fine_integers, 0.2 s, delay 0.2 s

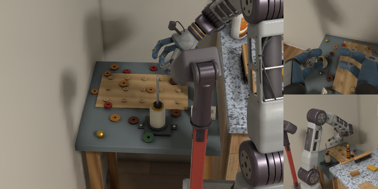R 682 309 207, -31 72 -62, 94 34 -7, 39, tips 19 -28 131, 18 27 130, -18 28 131, -18 -28 130. Camera -563 249 1118, 77 7 -64, 8 -100 -2
68153,30858,20703,-13521,-18657,-5759,3857,1850,-2754,13053,1842,2703,13044,-1842,2754,13065,-1842,-2754,13030

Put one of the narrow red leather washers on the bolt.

74909,36649,15920,-13647,-18542,-5283,3855,1850,-2746,13052,1842,2677,13031,-1842,2804,13083,-1842,-2839,13069
